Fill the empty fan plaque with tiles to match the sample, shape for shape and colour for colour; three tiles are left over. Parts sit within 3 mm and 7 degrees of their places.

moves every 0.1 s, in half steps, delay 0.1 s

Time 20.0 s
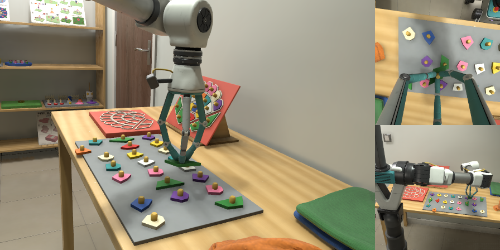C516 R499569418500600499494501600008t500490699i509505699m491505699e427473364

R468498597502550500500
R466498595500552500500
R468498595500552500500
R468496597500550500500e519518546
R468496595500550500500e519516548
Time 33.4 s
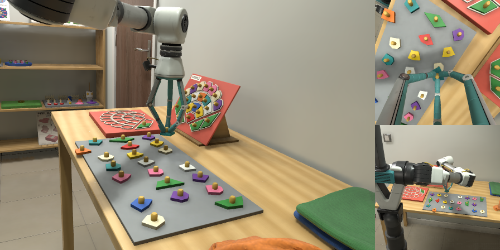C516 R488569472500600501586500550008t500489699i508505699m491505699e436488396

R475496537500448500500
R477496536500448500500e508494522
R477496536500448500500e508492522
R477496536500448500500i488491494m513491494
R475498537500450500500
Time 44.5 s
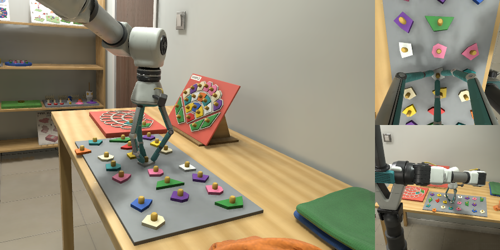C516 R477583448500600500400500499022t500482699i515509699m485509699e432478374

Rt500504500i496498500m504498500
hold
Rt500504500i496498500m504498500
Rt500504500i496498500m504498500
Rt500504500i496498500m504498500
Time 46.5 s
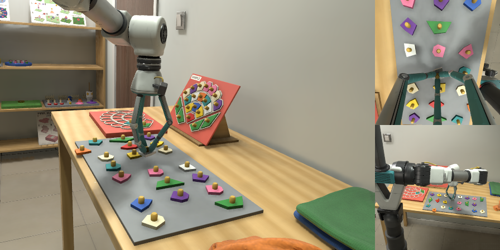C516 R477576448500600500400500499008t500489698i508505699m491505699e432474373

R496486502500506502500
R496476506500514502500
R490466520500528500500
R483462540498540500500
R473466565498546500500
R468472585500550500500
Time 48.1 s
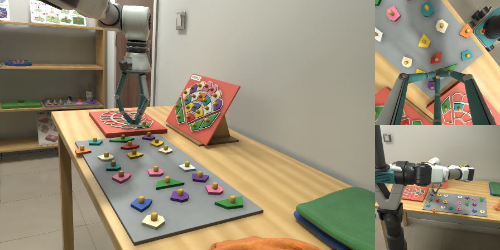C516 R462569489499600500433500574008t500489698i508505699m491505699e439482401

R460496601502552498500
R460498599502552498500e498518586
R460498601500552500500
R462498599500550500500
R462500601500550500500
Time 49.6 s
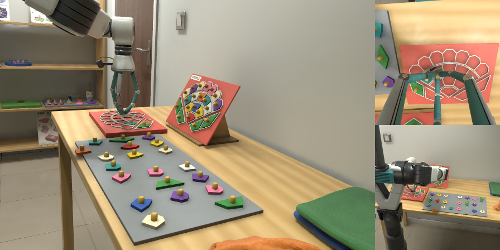C516 R444575537500600500509500600008t500489698i508505699m491505699e431494446

R498498500500500500500
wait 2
R496502500
R496508500
R496516500
R498522500
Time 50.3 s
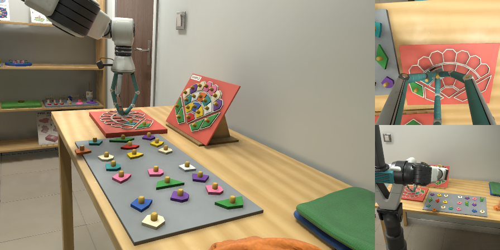C516 R444575537500600501509499600008t500489698i508505699m491505699e431494446

R498522500
R498518500
R496514500
R496510500
R498508500
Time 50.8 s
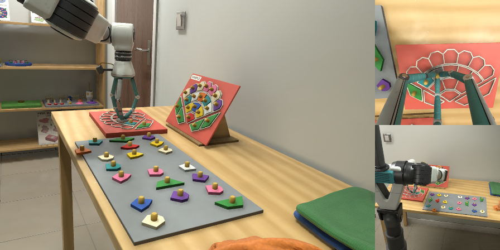C516 R444580537500600501509499600008t500489698i508505699m491505699e430496447

Rt500508498i487492494m513491494
hold
hold
Rt500507498i490495496m510494496
Rt500502499i497498499m503498499
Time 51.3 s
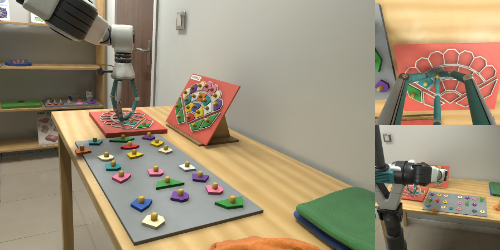C516 R444581537500600501509499600010t500488699i509505699m490505699e429496447

Rt500499500i501500500m500501500
Rt500499500i501501500m499501500
Rt500498500i502501500m498501500
Rt500498500i502501500m498501500
Rt500496500i503502500m496502500
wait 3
R496496500
R496486500498498500500e506488504
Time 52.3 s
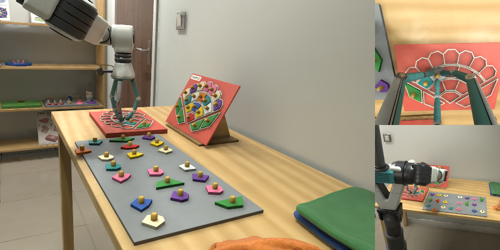C516 R444581537500600501509499600019t500483699i513508699m486508699e429496447

R496470496i501500500
R494452480498494500500i502501500m499501500
R489440458498494500500
R484442424500492500500
R480454394500492500500
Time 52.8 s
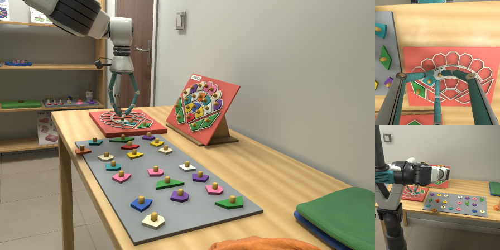C516 R443574534500600500506500600022t500483699i515509699m485508699e432493444

R475470372500492500500
R471482367498492500500
R471490365498492500500e509490368
R471496365498492502500
R471498365498492502500
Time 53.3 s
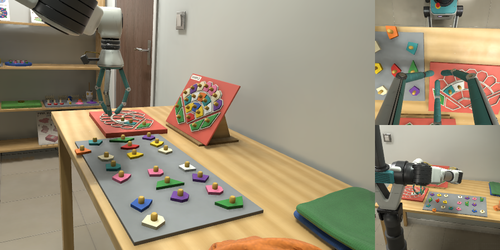C516 R439569508501600500500500600022t500483699i515509699m485509699e437492419

R471498363498492502500
R469500363498492500500
R471502365498492500500
R471510367498492500500
R473518371498492502500
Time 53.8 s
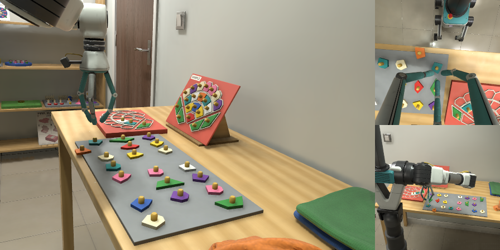C516 R434569480501600500495500600022t500483699i515509699m485509699e434489392

R476534392
R480542420500496500500
R487542456500498500500
R494534480
hold
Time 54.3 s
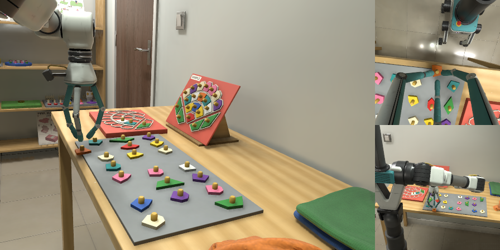C516 R430576462500600500491500600022t500483699i515509699m485509699e427486373

hold
hold
hold
R498504500
R498510500
R498520500
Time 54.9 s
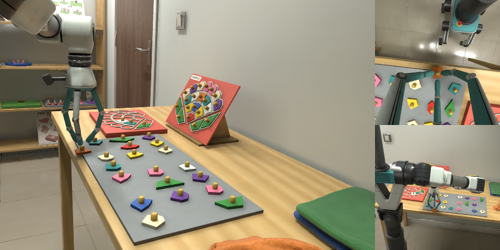C516 R430579462500600500491500600022t500483699i515509699m485509699e427487373

R498524502
R498522502
R498516502
hold
hold
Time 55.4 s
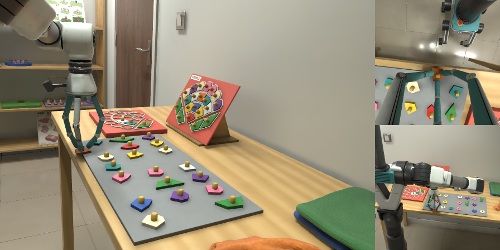C516 R430583462500600500491500600022t500483699i515509699m485509699e426489373

hold
Rt500502500i498499500m502499500
Rt500504500i497498500m504498500
hold
Rt500504500i497498500m504498500
Rt500504500i497498500m503498500
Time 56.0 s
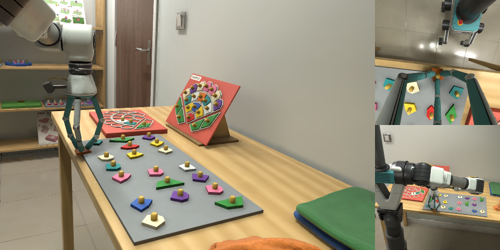C516 R430583462500600500491500600015t500487699i512507699m488507699e426489374

Rt500504500i497498500m503498500
Rt500499500i497498500m504498500
R498490502t500502499i498499499m502499499
R498482502t500506498i493496497m507496497e506484494
R498468500t500511496i488494495m511494495
R496460500t500511496i487493495m513493495
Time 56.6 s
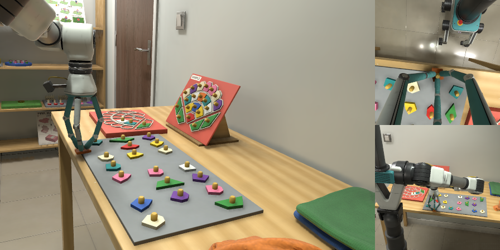C516 R430583462500600500491500600010t500489699i510506699m491505699e426489373

R496464500i487492495
R496474500t500509497m513492495
R498484502
hold
hold
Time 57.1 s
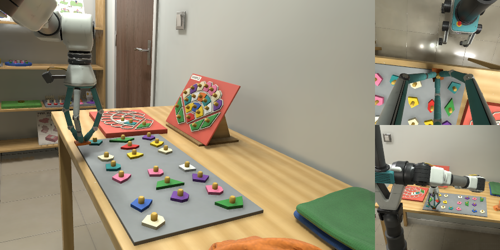C516 R430577462500600500491500600008t500491698i510506699m491505699e427486373

hold
hold
R498490500500506500500
R498480502502514500500
R498470514502528500500
R501464530500540500500
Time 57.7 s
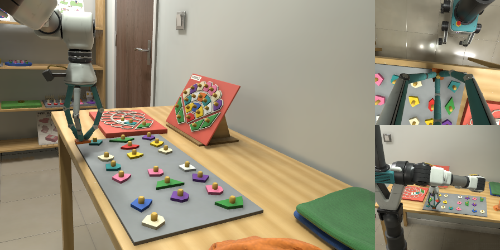C516 R430576462500600500494500600008t500490698i510506699m491505699e428485373

R501466554500546500500
R503472572500550500500
R504482582500550500500
R506486586500552500500
R506490586500552500500
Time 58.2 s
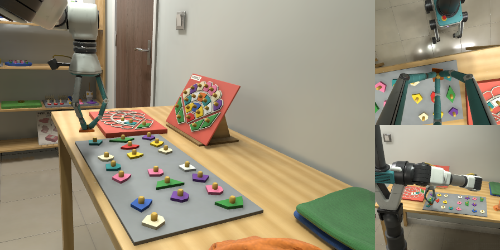C516 R431570472500600500524500597008t500490698i510506699m491505699e431488381

R506492588500552498500
R506494586500550498500
R506498588500550498500
R506498586500550498500
R506498588502550498500e504518580
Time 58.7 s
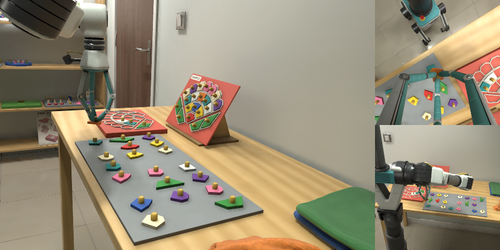C516 R433569489500600500557500582008t500490698i510506699m491505699e433495398

R506498586502550500500
R506498586502552500500
R504498586500552500500
R506496588500552498500
R506496588500550498500
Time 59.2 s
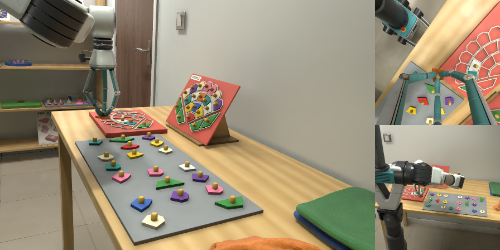C516 R434569507500600500582500557008t500490698i510506699m491505699e433499415

R506498586500550498500
R504498586502550500500
R506498586502550498500
R506500586502550498500
R506504586500550498500
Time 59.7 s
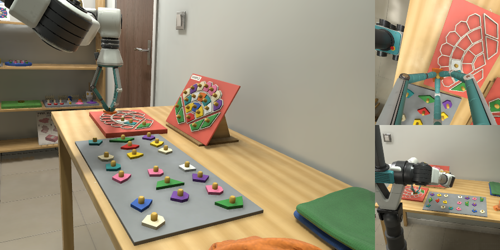C516 R436569523500600500596500528008t500490698i510506699m491505699e430502433

R504508586500548500500
R504512582500544500500t500508497i487493494m513492494e474494585
R503520568502534498500
R503526550502524498500
R501524530
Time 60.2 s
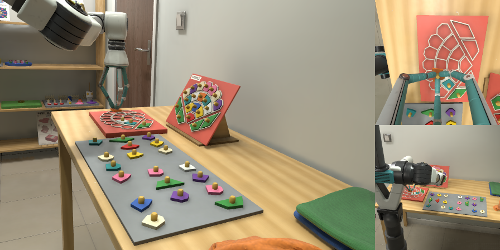C516 R437571541500600499600500492008t500490698i509505699m491505699e424502451

R498518514
R498510506
R498504502
hold
hold
